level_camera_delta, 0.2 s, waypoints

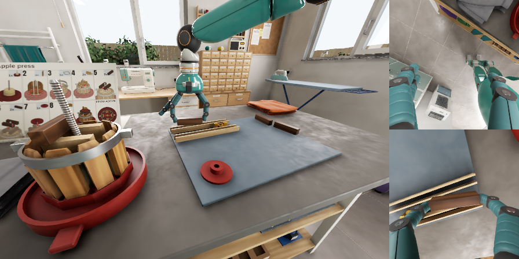R -18 166 447, -1 100 0, -100 -1 -7, 113, tips 0 -52 146, 12 52 147, -12 104 128. L -402 -110 -232, 0 100 0, 74 0 67, 126, tips 0 75 145, 12 -74 147, -12 -74 147. Base. Head -42 26. Camera 1071, 0 44 90, 100 0 0

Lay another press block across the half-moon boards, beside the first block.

R466476462500531500485t500506500i500493500m500501499 L500500500 B500500500 E500500
